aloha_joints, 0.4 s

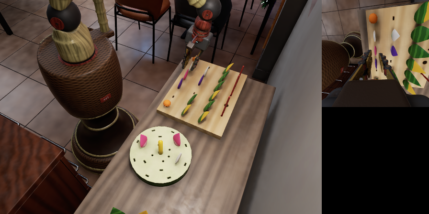R joints -37 15 27 92 3 54 -76, 445 326 945, -15 -6 -99, 93 34 -16, 23. Torso joints 198. Base. Camera 935 -266 1640, -46 39 -80, 66 75 -1
[-0.641, 0.264, 0.479, 1.603, 0.055, 0.947, -1.321, 0.17, 0.198, 0.000, 0.000, 0.000]

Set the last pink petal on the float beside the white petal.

[-0.642, 0.271, 0.489, 1.606, 0.056, 0.927, -1.322, 0.17, 0.198, 0.000, 0.000, 0.000]
